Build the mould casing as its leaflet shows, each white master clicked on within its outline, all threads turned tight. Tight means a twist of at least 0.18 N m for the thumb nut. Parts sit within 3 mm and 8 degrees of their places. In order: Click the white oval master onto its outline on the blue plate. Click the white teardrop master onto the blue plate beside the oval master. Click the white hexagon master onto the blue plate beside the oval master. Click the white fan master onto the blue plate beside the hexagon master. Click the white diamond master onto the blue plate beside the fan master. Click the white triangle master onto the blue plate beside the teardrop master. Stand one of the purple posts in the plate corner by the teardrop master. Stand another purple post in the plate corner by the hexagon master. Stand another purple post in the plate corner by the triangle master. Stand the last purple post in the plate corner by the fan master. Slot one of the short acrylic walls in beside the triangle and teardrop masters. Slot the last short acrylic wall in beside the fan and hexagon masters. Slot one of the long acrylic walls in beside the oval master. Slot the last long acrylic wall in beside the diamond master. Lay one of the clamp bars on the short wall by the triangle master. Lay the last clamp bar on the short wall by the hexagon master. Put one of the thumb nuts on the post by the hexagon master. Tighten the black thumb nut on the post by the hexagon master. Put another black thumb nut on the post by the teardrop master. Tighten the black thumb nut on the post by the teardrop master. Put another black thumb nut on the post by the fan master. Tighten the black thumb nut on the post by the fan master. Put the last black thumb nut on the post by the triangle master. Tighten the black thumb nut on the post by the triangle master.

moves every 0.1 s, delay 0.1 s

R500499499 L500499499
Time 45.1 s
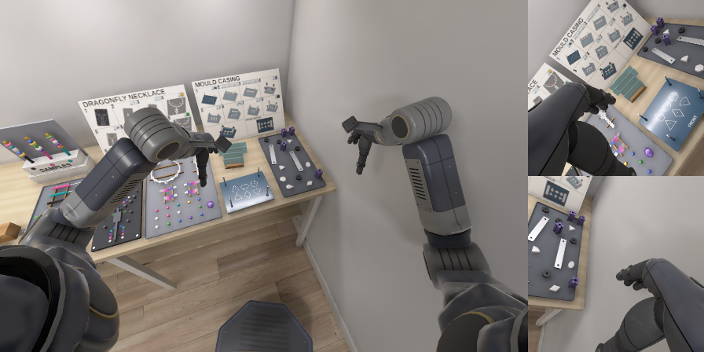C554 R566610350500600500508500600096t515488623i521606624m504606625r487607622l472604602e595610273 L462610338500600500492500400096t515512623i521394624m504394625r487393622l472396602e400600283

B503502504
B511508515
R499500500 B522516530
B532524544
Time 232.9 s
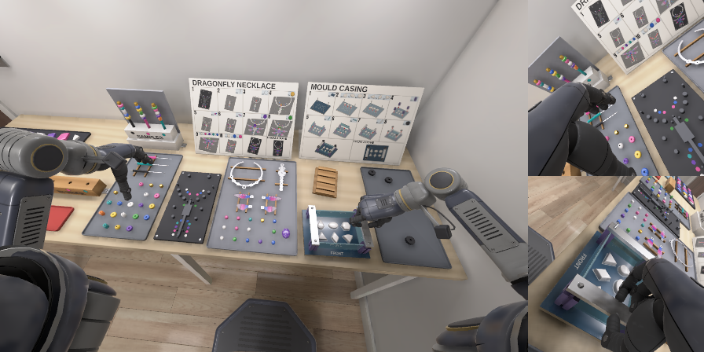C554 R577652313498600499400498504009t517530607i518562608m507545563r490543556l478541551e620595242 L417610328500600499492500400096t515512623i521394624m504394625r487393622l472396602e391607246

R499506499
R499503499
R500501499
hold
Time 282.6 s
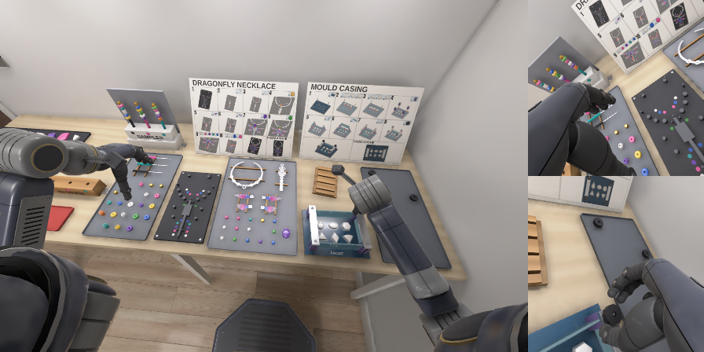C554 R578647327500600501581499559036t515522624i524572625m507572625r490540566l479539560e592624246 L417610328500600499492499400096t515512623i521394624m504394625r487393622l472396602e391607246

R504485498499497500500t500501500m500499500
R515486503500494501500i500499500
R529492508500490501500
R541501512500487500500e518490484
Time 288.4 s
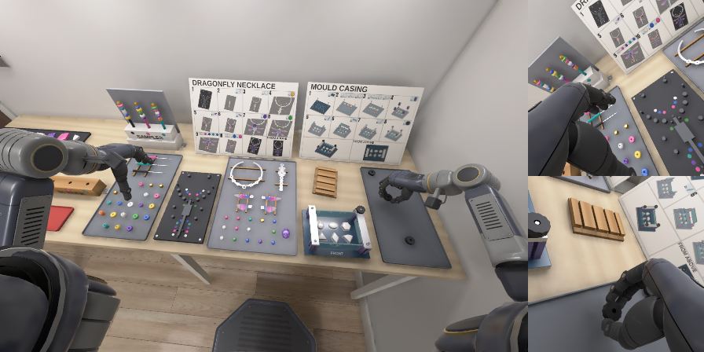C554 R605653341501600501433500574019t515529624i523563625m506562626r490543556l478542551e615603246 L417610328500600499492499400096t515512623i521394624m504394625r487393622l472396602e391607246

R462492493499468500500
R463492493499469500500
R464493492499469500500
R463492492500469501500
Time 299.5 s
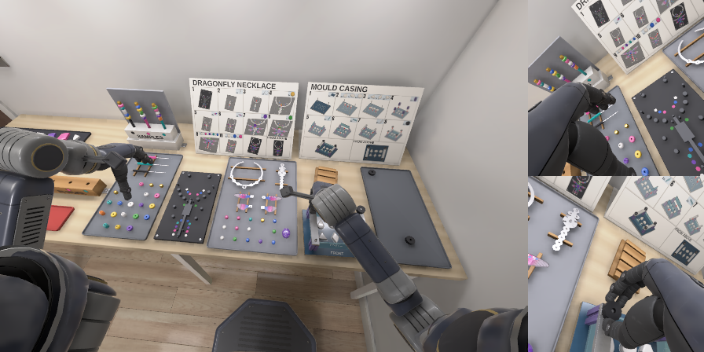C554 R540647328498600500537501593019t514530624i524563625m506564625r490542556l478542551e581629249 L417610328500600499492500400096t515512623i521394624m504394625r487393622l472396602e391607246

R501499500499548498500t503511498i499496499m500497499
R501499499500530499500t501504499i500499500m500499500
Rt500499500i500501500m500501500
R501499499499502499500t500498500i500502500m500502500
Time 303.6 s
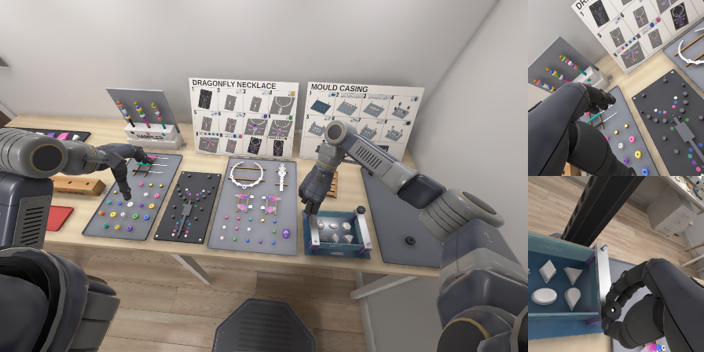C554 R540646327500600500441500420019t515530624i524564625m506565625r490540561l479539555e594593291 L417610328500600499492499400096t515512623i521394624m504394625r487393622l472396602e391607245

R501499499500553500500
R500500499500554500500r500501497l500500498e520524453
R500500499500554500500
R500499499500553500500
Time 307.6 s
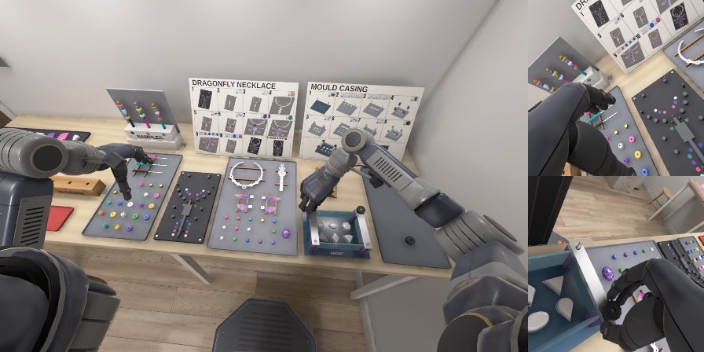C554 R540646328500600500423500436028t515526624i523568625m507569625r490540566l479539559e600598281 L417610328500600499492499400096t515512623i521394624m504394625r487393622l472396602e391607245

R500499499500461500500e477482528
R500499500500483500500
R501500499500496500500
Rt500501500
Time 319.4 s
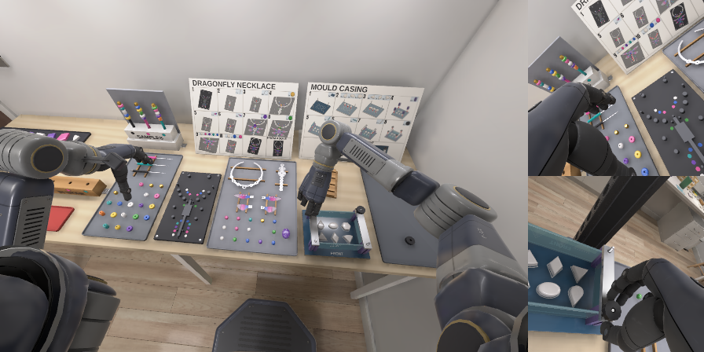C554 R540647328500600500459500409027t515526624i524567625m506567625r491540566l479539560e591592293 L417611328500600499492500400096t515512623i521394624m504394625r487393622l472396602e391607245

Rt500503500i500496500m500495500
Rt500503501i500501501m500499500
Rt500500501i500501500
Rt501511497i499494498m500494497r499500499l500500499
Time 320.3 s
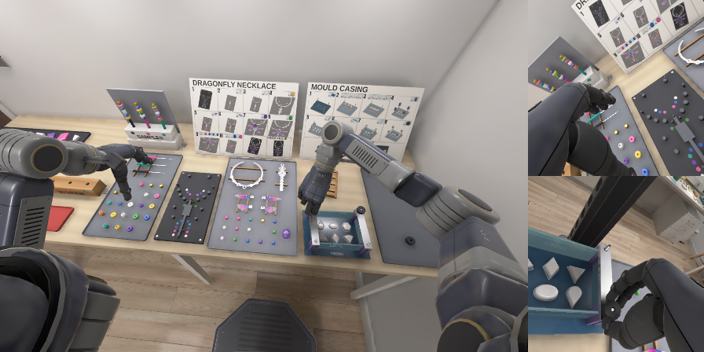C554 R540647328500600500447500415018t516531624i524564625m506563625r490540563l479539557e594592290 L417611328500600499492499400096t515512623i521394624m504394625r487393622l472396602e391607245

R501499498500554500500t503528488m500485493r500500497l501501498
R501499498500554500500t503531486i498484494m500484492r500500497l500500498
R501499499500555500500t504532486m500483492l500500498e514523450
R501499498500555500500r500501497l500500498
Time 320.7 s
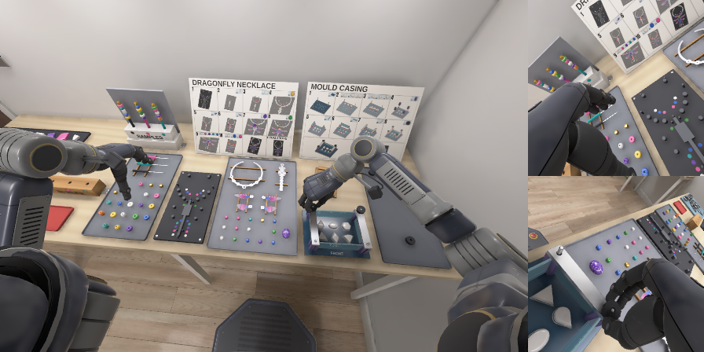C554 R540647327500600500402500481017t515531624i524563625m506562625r491540560l479540554e605603271 L417610328500600499492499400096t515512623i521394624m504394625r487393622l472396602e391607245

R500499498500554500500l500501498
R500500498500554500500
R500499498501550500500
R500498499501531500500r499501499l500501499
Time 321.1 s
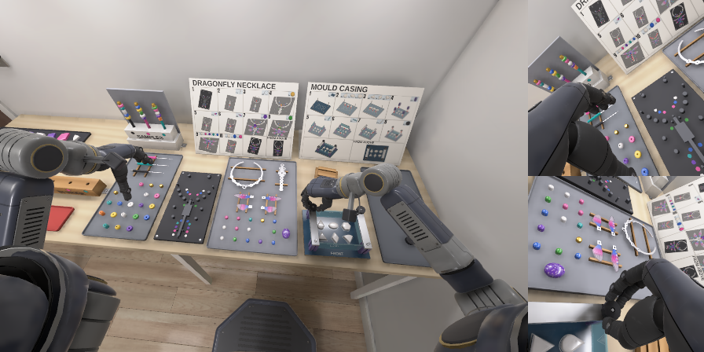C554 R540647327500600499420500560017t514531624i524563625m507563625r491541557l479541552e605613252 L417610328500600499492499400096t515512623i521394624m504394625r487393622l472396602e391607245

R500498499500511500500
R500499499500502499500
Rt506532486r500502499
hold
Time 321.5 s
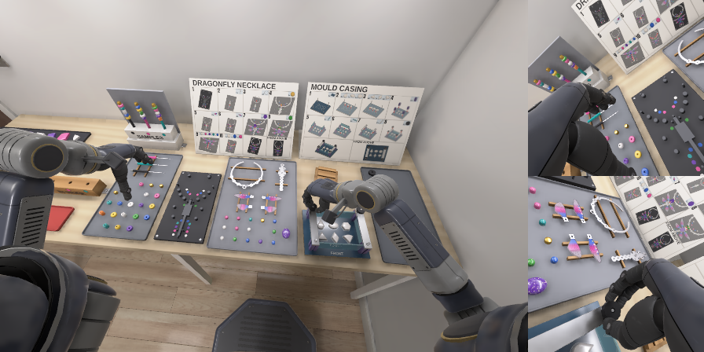C554 R540647327500600500440500580017t513531624i524562625m507563625r490542556l478542551e601618247 L417611328500600499492499400096t515512623i521394624m504394625r487393622l472396602e391607246

R500498499500503500500
R500499499500516500500
R500499499500530500500
R500498499500537500500e472520496
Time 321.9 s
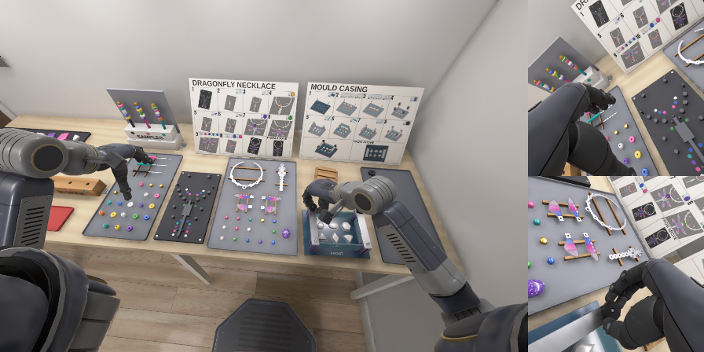C554 R540647327500600500448500585017t513531624i524562625m507563625r490543556l478542551e599620246 L417610328500600499492499400096t515512623i521394624m504394625r487393622l472396602e391607246

R500499500500539500500t508532485
R500499500500539500500
R500499499500536500500
R500499499500523500500
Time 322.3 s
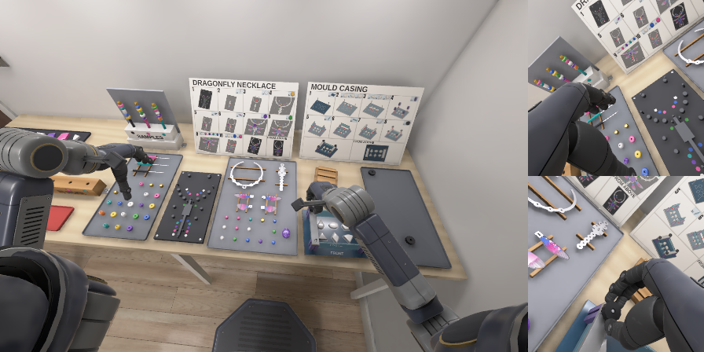C554 R540647328499600500495500600017t511531624i525561625m507563626r490543556l478542551e585628246 L417610328500600500492500400096t515512623i521394624m504394625r487393622l472396602e391607246

Rt514532486
hold
Rt516533485
hold
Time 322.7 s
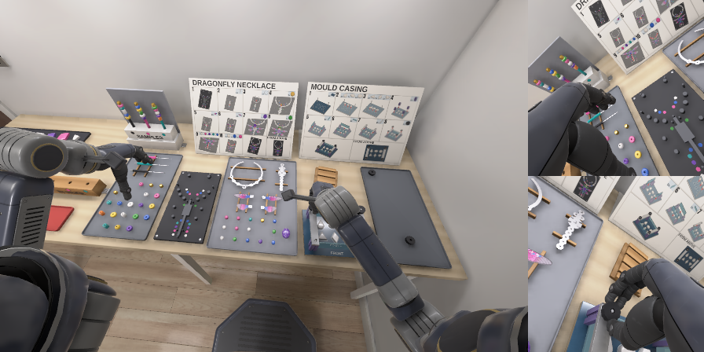C554 R540647328499600501522500598015t508531623i525561624m507562625r490543556l478542551e581630247 L417610328500600499492499400096t515512623i521394624m504394625r487393622l472396602e391607246

hold
R499499499499512499500t517533485e498498512
R499499499499523499500
R499499500500527500500
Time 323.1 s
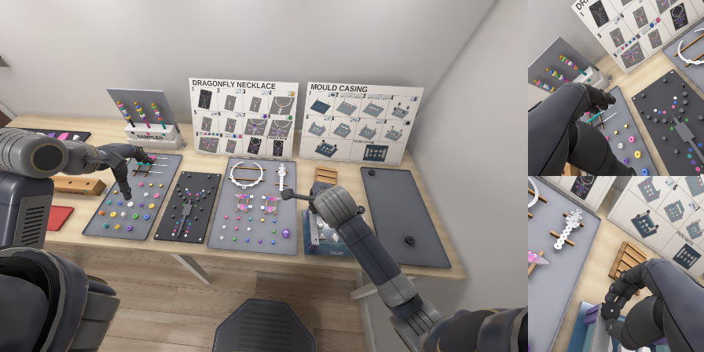C554 R540647328500600500529500596016t510531623i525562625m507562625r490543556l478542551e580630249 L417610328500600499492500400096t515512623i521394624m504394625r487393622l472396602e391607246

R499499500500527500500
R500499499500527500500
R500499499500526500500t514534484m498482491
R500499500499517500500
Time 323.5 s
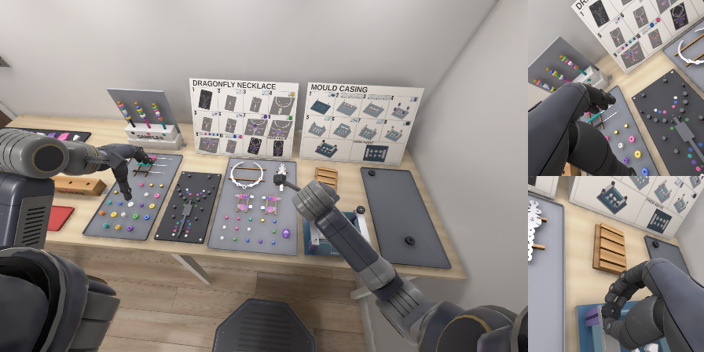C554 R540647328500600501564500577017t513531624i525561624m507563625r490543556l478542551e575629258 L417611328500600499492499400096t515512623i521394624m504394625r487393622l472396602e391607246

Re500497511
R501499499
Ri496485495m501484492
hold
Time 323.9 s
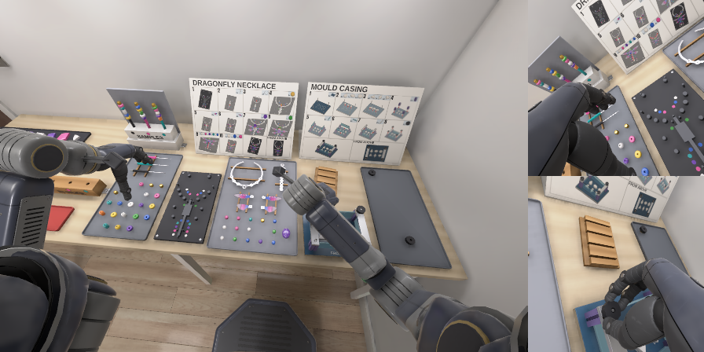C554 R540647328500600500574500567015t514531624i525562625m504561625r490543556l478542551e574628262 L417610328500600500492500400096t515512623i521394624m504394625r487393622l472396602e391607246

hold
Rt507518494i498492497m501492497
Rt501500500i501500500m500499500
Rt500499500i501501500m500501500
Rt501498500i500503500m500502500
Rt501497500i500504500m500503500
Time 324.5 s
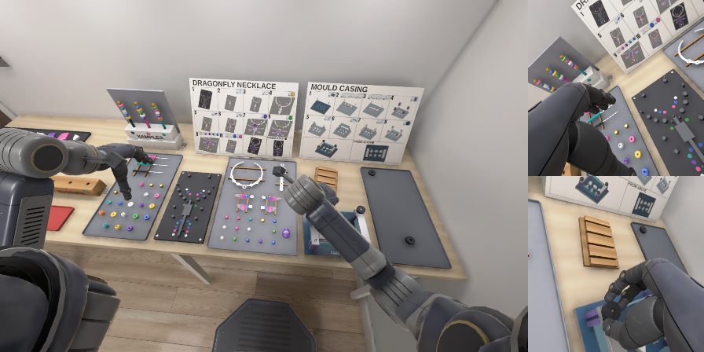C554 R540647328500600500574500567019t513529624i526563625m503562625r490543556l478542551e574628262 L417610328500600499492499400096t515512623i521394624m504394625r487393622l472396602e391607246

Rt502493500i499508500m500508500r500499502l500499501
Rt502491500m502510500r500496503l501497503
Rt501495500i499505500m502507500r500499505l501498505
Ri499502500m502502500r500499504l500499503
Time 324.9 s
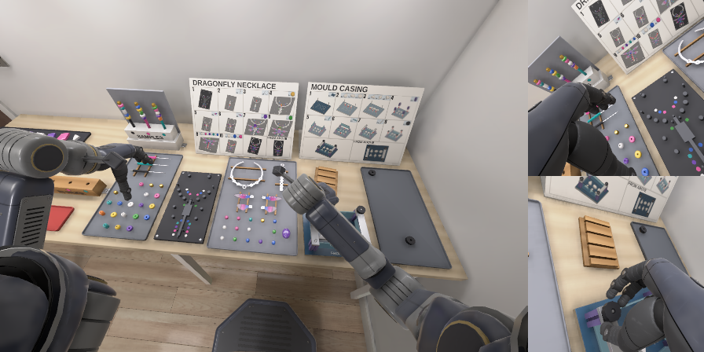C554 R540647328500600500575500567033t515523624i525570625m504570625r490542557l478540552e574628262 L417610328500600499492499400096t515512623i521394624m504394625r487393622l472396602e391607246

Rr500500507l500500502
R501493499m501500500r500499505l500500502
R502482500m501500500r500500504e494499507
R509477504501501500500t500502500i500499500m501499500l500500504e490500506
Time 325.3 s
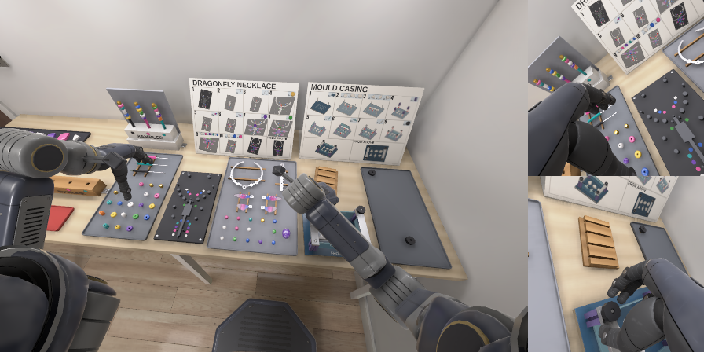C554 R540646328500600500575500567037t515521624i524572625m506572625r490540564l478539556e574627263 L417610328500600499492499400096t515512623i521394624m504394625r487393622l472396602e391607246

R519481511500503500500t500507499i499497499m500496499r500500499l500500502e494499506
R531490520500506500500t500502500i500499500m500498500r500500501l500500502
R542502528500508500500t500507499i500496500m500496499r500500499l501500499
R550510532500509500500t500498501i500501501m500502501r500500501l501500501
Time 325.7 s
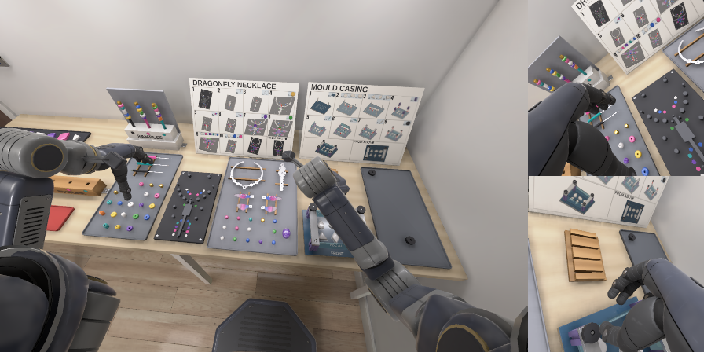C554 R547638333500600500578501563030t515525624i523570625m506570625r490540565l478539559e572627266 L417610328500600500492500400096t515512623i521394624m504394625r487393622l472396602e391607246

R551513532501509500500m500502500
R551514533501509500500i500502500l500500501
R551515533501509500500t500498500
R551515533501509499500e514486515
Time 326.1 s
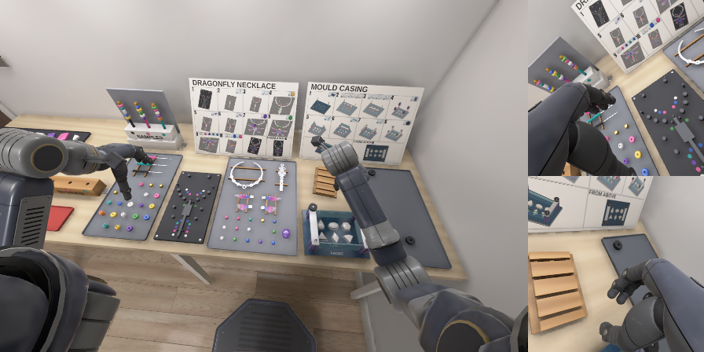C554 R569643348499600499586501552033t515524624i523571626m506571625r490540566l479539560e577624269 L417610328500600499492500400096t515512623i521394624m504394625r487393622l472396602e391607246

R551515533501509499500
R551515533501509500500
R550515533501509500500
R547515531501509500500
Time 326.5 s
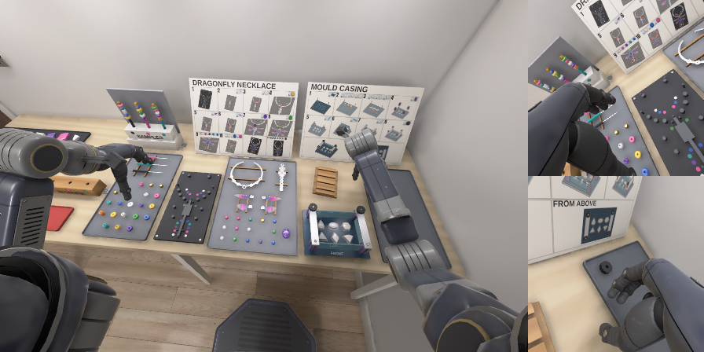C554 R591650363499600499592501540034t515523624i524571625m506571625r490540566l479539560e582617277 L417610328500600500492500400096t515512623i521394624m504394625r487393622l472396602e391607245

R541513528501508499500
R529509519501505499500
R513503508
hold
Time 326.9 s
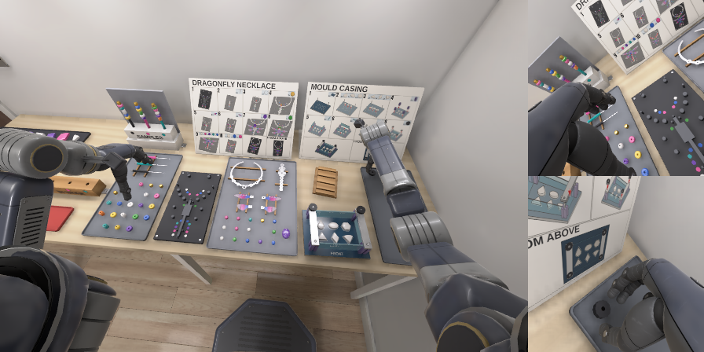C554 R608656375499600499596501529034t515523624i524571625m506571625r490540566l479539560e582606288 L417610328500600499492499400096t515512623i521394624m504394625r487393622l472396602e391607245

hold
hold
R500508499501501499500
R500516499
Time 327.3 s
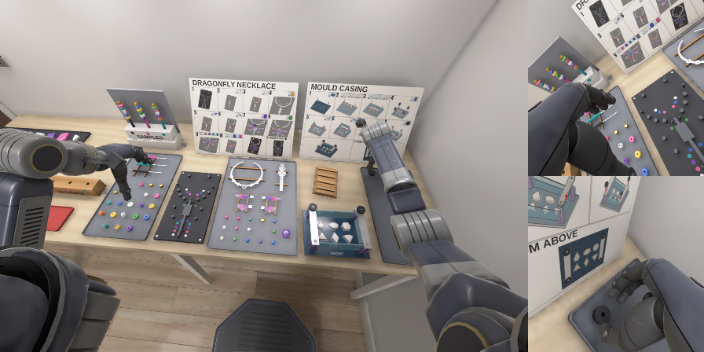C554 R609656376500600500596500529034t515523624i524571625m506571625r490540566l479539560e582606288 L417610328500600500492500400096t515512623i521394624m504394625r487393622l472396602e391607245

R499516499
R500511499
hold
R500501498
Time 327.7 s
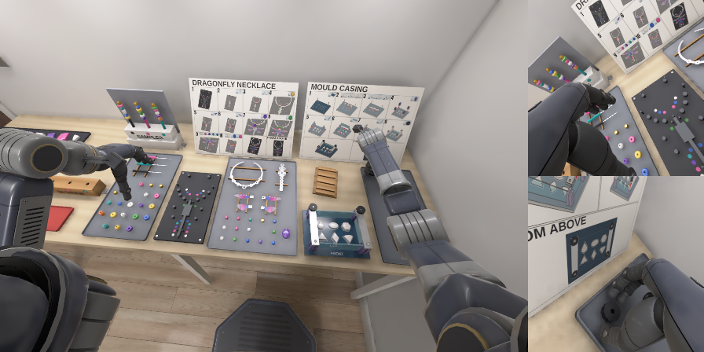C554 R609663376500600500596499528034t515523624i524571625m506571625r490540566l479539560e581607288 L417610328500600499492499400096t515512623i521394624m504394625r487393622l472396602e391607245

Rt500504500i500496500m500496500
R501500499
Rt500504500i500495500m500496500
Rt500505500i500495500m500495500
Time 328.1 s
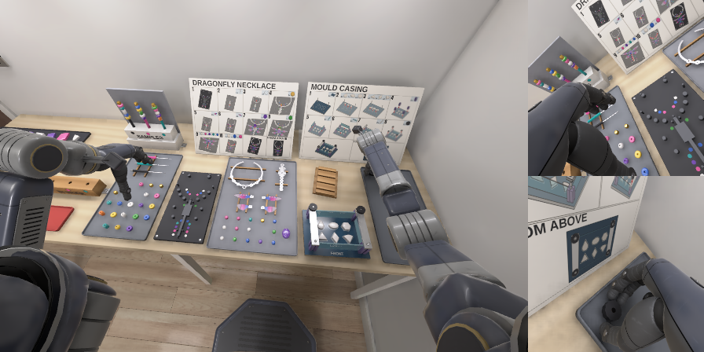C554 R609663376500600501596499528030t515524624i524568625m506568625r490540566l479539560e581607288 L417610328500600500492500400096t515512623i521394624m504394625r487393622l472396602e391607245

Rt500505500i500495500
Rt500505500i500495500m500495500
Rt500506500i500495500m500495500
Rt500502499i500497500m500495500
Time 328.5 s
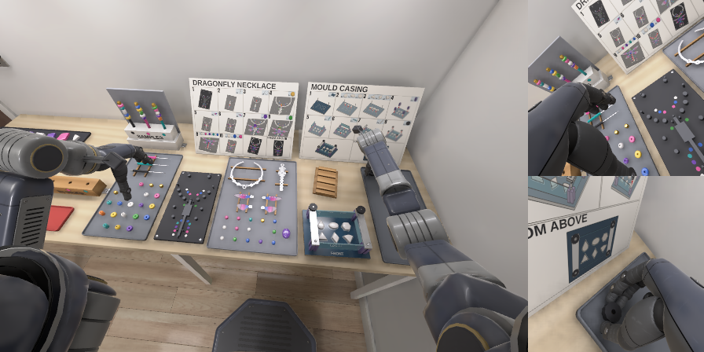C554 R609663376500600501596500528023t515526625i524563625m506564625r490540566l479539560e581607288 L417610328500600499492500400096t515512623i521394624m504394625r487393622l472396602e391607245

Rt500506498i500499499m500499499
Rt501511497i499497498m500498498r500500498l500500498
Rt501517496i499495498m500496498r500500497
Rm500495498l501500497
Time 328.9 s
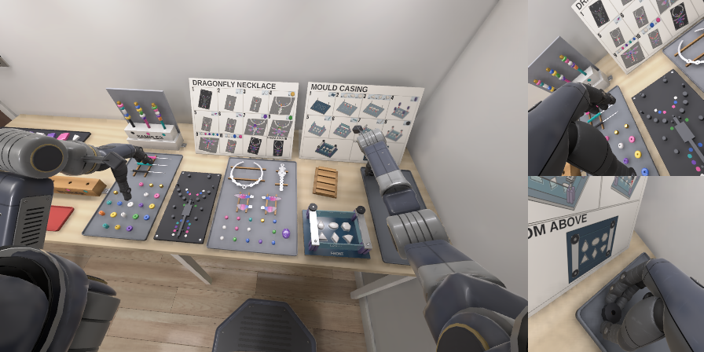C554 R609663376500600501596500528021t515526624i524561625m506562625r490540566l479539559e581607288 L417610328500600499492499400096t515512623i521394624m504394625r487393622l472396602e391607245

Rr500500497
Rt501513496i499494498m499494497r500500497l501501497
hold
Rr500500497l500500498
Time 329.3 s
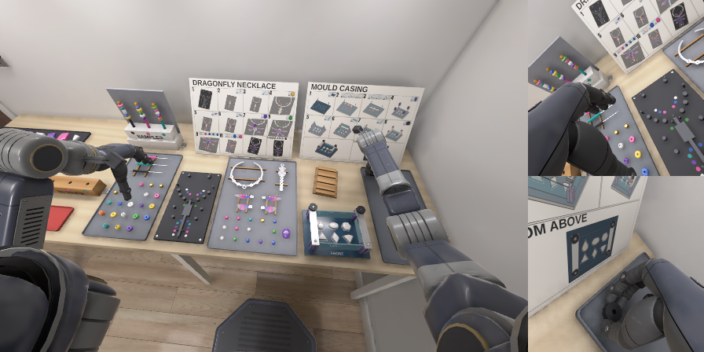C554 R609663376500600501596499528019t515528624i524561625m506563625r490540562l479539556e581607288 L417610328500600499492500400096t515512623i521394624m504394625r487393622l472396602e391607245

Rt501509498i499496499m500496499l500500498
R500497499t501511498i499495499m500495499r500500497l500500498
R500485499t501510498i499496499m500496499l500501498
R500471499t501509498r499501498l500501498
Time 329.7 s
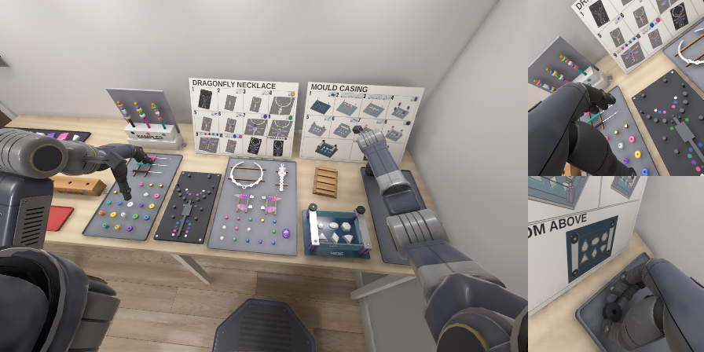C554 R609663376500600500596499528019t515528624i524561625m506563625r491540559l479540553e581607288 L417610328500600499492499400096t515512623i521394624m504394625r487393622l472396602e391607245

R500462499e509492502
R500459499m500495498l500501499
R500461498t500510498r500501499
R500467499t500511497i499495498m500494497
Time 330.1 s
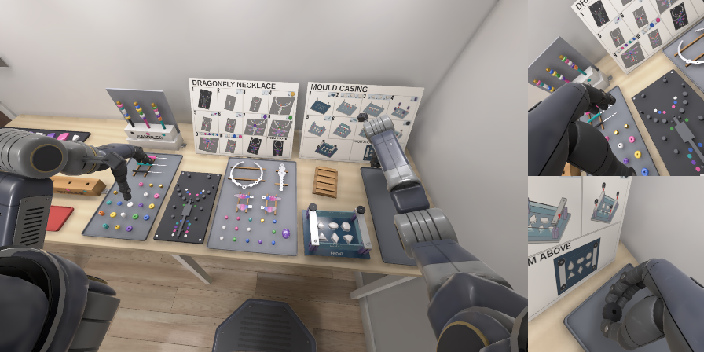C554 R609648376501600501596499528019t515528624i524561625m506563625r490541557l478541551e584605288 L417610328500600499492499400096t515512623i521394624m504394625r487393622l472396602e391607245

R500480499t500510498i499495499m500495498r500502499
Rt501509498i499496499
hold
Rm500496498
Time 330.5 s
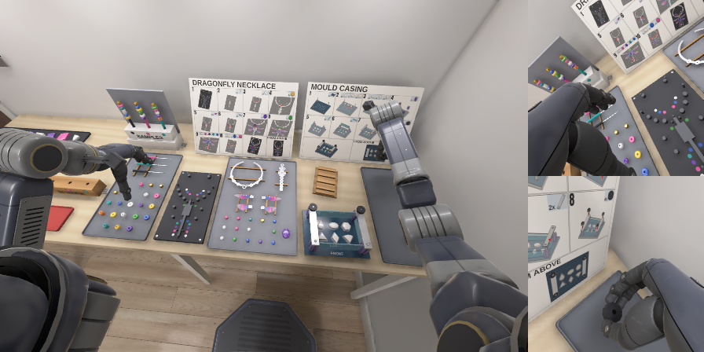C554 R608639376501600501596499528020t515528624i523561625m506562625r490543556l478542551e585602289 L417610328500600499492499400096t515512623i521394624m504394625r487393622l472396602e391607245

B499500500
B491503499
B477507498
B463512497
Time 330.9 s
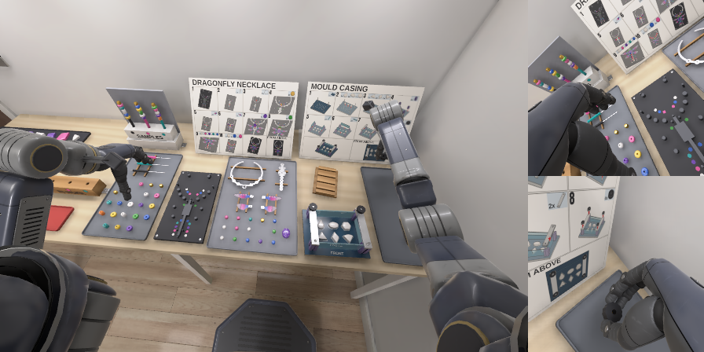C554 R608639375500600500596500528020t515528624i523561625m506563625r490543556l478542551e585602288 L417610327500600499492499400096t515512623i521394624m504394625r487393622l472396602e390607244

B456514497
B456514496
B464511497
B479507498
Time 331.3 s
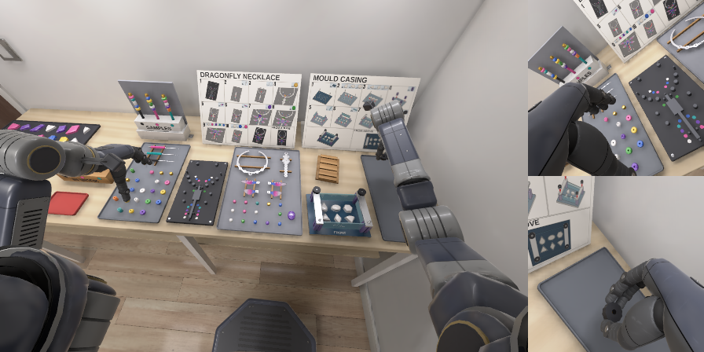C554 R609638375501600501596499528020t515528624i523561625m506563625r490543556l478542551e586603290 L417610327500600500492500400096t515512623i521394624m504394625r487393622l472396602e391607246

hold
hold
hold
hold
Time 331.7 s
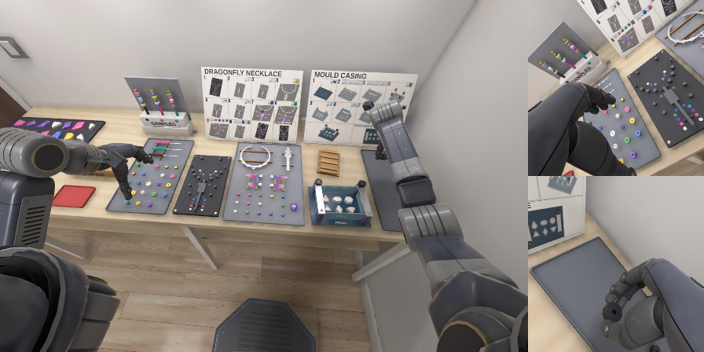C554 R609639376501600501596499528020t515528624i523561625m506563625r490543556l478542551e585602290 L417611328500600499492499400096t515512623i521394624m504394625r487393622l472396602e391607246

hold
hold
hold
R501501501
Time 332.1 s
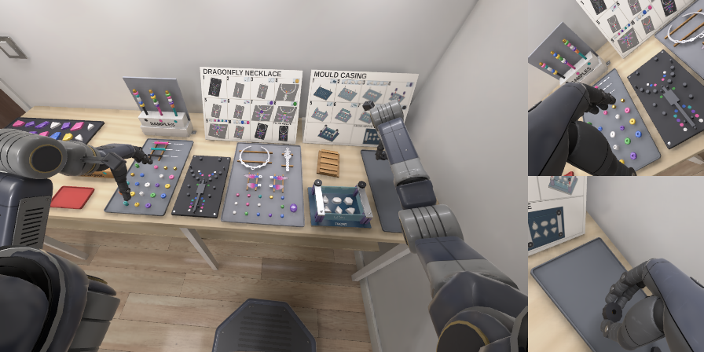C554 R608638376501600501596499528020t515528624i523561625m506563625r490543556l478542551e585603290 L417610328500600500492500400096t515512623i521394624m504394625r487393622l472396602e391607246

hold
Rt500509498
R500496496500497500500
R498492493500492500500
